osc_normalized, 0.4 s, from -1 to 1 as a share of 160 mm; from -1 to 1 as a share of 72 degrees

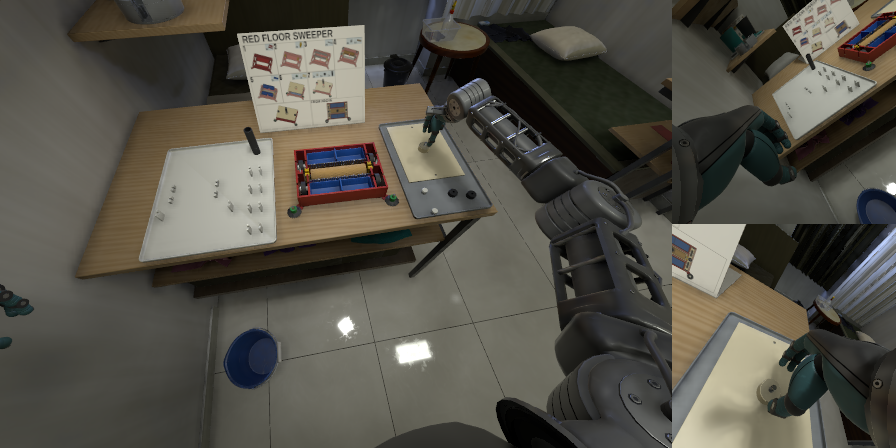R 666 -590 909, 0 0 -100, 86 -50 -1, 54, tips 15 12 125, 24 81 125, 6 82 126, -10 40 66. L 449 407 1080, 1 1 -100, -95 30 -1, 28, tips 15 -25 125, 24 -69 126, 7 -69 126, -10 -40 66. Base. Head -25 61. Camera 219 -27 1446, 43 -20 -88, -42 -91 0

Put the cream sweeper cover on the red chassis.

[-0.005, 0.001, -0.044, 0.000, 0.000, 0.000, -0.13, 0.000, 0.000, 0.000, 0.000, 0.000, 0.000, 0.000, 0.000, 0.000, 0.000, 0.000, 0.000, 0.000, 0.000, 0.000, 0.000, 0.000, 0.000, 0.40, 0.000, 0.000, 0.000, 0.000, 0.000, 0.000, 0.000, 0.000, 0.000, 0.000, 0.000, 0.000, 0.000, 0.000, 0.000, 0.000, 0.000]
